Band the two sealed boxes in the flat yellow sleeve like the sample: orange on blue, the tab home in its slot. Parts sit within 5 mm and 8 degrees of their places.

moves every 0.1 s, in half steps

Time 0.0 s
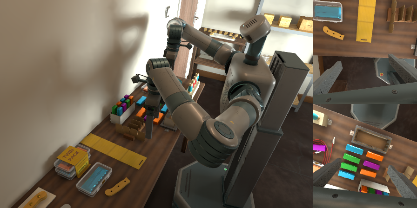C534 R531645526500600500479500402128e545591609 L509649424500600500521500598128e546596349

R502498500 L502498500
B500500506
B500500520
R504498501 L504498501 B500500537
B500500552
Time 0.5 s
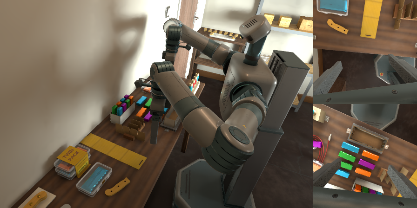C534 R529645518500600500487500401128e538591603 L515649415500600500513500599128e555596344

B500500560
B500500561
B500500555
B500500543
B500500525
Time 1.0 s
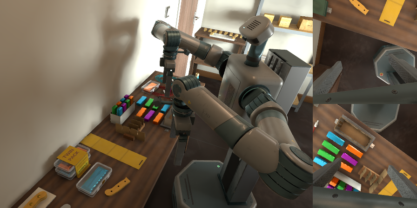C534 R526645497500600501506501400128e517591581 L532649392500600501494499600128e586596331

R501500504
hold
hold
L502498500
hold
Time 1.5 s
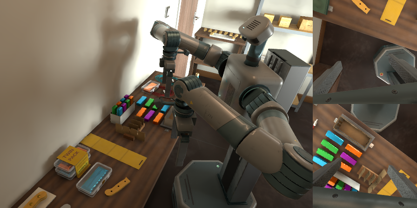C534 R525645497500600500507500400128e516591579 L532649392500600500493500600128e588596330

hold
hold
hold
L487504503500494500476
L470512503500488500500
L441526506500476500500
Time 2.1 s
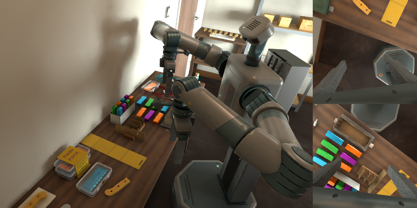C534 R526645496500600500507500400128e516591579 L530650392500600500490500600104e587596330

L415536509500466500500
L397544509500460502500
L390546509500458502500e422494540
L388546509500456502500
L388546509500456502500
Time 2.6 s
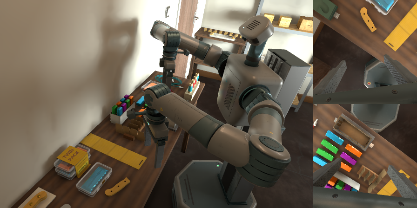C534 R525645496500600500507500400128e516591579 L508660393501600501462500592104e572595338

L388548509500456502500
L388548509500456502500
L388548509497456503500e417512559
L388546511497456503500e418512564
L388546511499456504500e419520566
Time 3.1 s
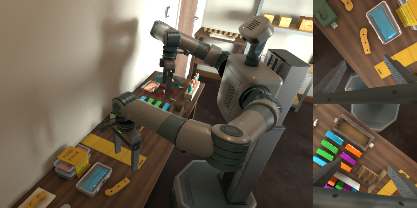C534 R525645496500600500507500400128e516591579 L482671395501600500433501574104e554598349

L386546510500456502500e420526573
L388550509500456502500e420530579
L390554509500458502500
L407568507499464504500
L428582507499472504500
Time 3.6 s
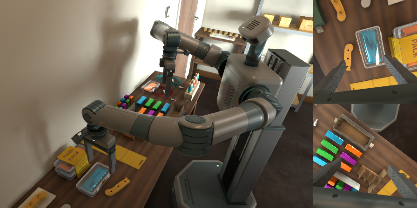C534 R525645497500600500507500400128e516591579 L458684397501600501413501549104e536605366

L458576504499482504500
L481558503
L496530501
L500512502
hold
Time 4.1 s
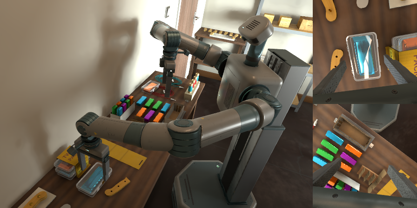C534 R525645497500600500507500400128e516591579 L452696397500600500409500542104e532612371

hold
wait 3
L504496501
L506494501
hold
hold
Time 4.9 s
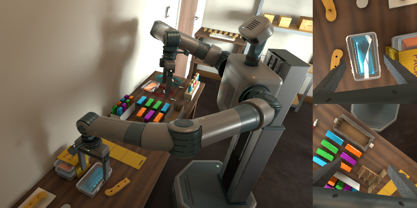C534 R525645497500600500507500400128e516591579 L452696397500600500409500542104e533612370

hold
L502512500
L502528500
L502542500498500500500e488524515
L500544500e487522517
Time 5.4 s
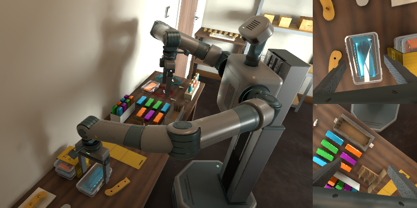C534 R525645497500600500507500400128e516591579 L452701397500600500409500542104e532614371

L500532500
L502516500
L502504500
hold
L502498500500500500482
hold
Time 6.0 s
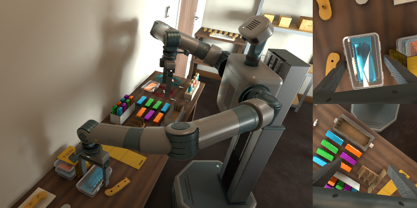C534 R525645497500600500507500400128e516591579 L452704397500600500409500542104e531616372

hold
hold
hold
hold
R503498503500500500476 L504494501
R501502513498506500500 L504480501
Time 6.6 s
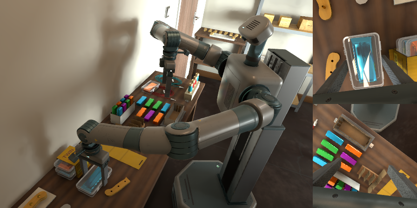C534 R525645497500600500507500400117e516591579 L452704397500600500409500542089e531616372

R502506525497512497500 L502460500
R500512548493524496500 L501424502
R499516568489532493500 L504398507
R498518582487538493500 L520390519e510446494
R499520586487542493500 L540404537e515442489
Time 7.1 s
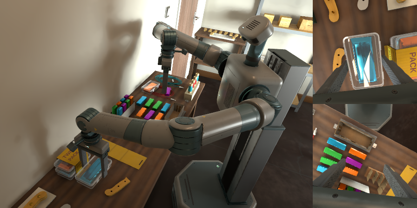C534 R525648507503600494488494401104e520596594 L453689398500600500409500542089e533608370

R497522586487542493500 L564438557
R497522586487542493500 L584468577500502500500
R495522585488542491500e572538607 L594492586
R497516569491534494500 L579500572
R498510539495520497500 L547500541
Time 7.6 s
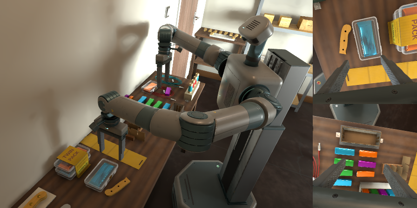C534 R524653526506598483457487411104e535604619 L469681413499600499409500542086e539600365

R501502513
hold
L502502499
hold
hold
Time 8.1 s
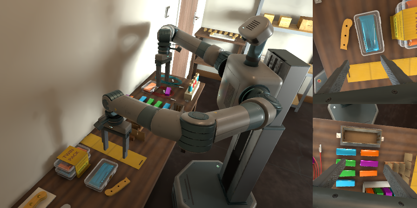C534 R523653527506598482454486412104e537605621 L472681415500600499409500542086e539600364

L494500492500498500518
L480504481
L460510463500496500500
L447520449500494500500
L443538446500492500500
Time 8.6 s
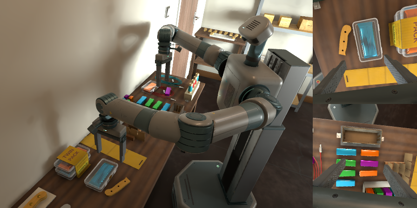C534 R523653528505598482454486412104e537605621 L465683410500600500408501540104e537603366

L452554455
L470554472500496502500
L487544486
L497524495
hold
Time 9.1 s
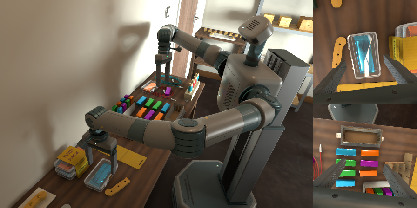C534 R523653527505598482454486412104e537605621 L459694403500600500407501537104e535610368

hold
hold
L502506500e496500507
L502518500
L500532500
L500544498
